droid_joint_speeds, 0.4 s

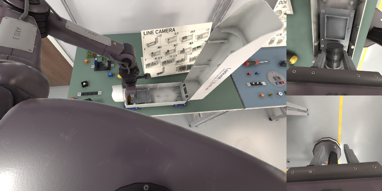R joints 66 136 -101 121 -57 1 -46, 109 -540 1054, -1 0 -100, -87 -50 0, 50. L joints 88 42 -125 109 -56 -13 -91, 381 186 949, 0 0 -100, -91 -42 0, 41. Torso joints 911. Base. Head 20 66. Camera 109 19 1599, 38 14 -91, 34 -94 0

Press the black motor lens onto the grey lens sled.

[0.00, 0.00, 0.00, 0.00, 0.00, 0.00, 0.00, 0.54, -0.03, -0.02, -0.01, -0.03, 0.03, -0.01, -0.02, 0.71, 0.000, 0.000, 0.000, 0.000, 0.00, 0.00]
